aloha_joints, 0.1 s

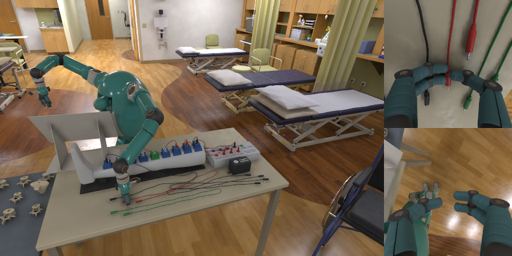R joints 115 98 -98 120 -71 83 -48, 370 -342 259, -1 2 -100, 0 -100 -2, 19, tips 0 -18 130, 12 17 131, -12 18 130. L joints 57 84 -76 74 -80 59 64, 421 567 -1, 0 1 -100, 44 90 1, 2, tips 0 10 128, 12 -8 129, -12 -9 130. Torso joints 474. Base. Camera 865 1335 912, -69 -54 -49, -63 78 2
[0.989, 1.471, -1.320, 1.286, -1.396, 1.032, 1.125, 0.02, 0.000, 0.010, 0.128, 0.012, -0.008, 0.129, -0.012, -0.009, 0.130, 2.003, 1.707, -1.703, 2.096, -1.242, 1.448, -0.837, 0.15, 0.000, -0.018, 0.130, 0.012, 0.017, 0.131, -0.012, 0.018, 0.130, 0.474, 0.000, 0.000, 0.000]

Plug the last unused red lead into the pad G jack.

[0.988, 1.468, -1.320, 1.283, -1.396, 1.031, 1.124, 0.00, 0.000, -0.006, 0.117, 0.012, 0.005, 0.121, -0.012, 0.006, 0.122, 2.002, 1.706, -1.704, 2.095, -1.242, 1.448, -0.837, 0.15, 0.000, -0.019, 0.130, 0.012, 0.017, 0.131, -0.012, 0.018, 0.130, 0.474, 0.000, 0.000, 0.000]
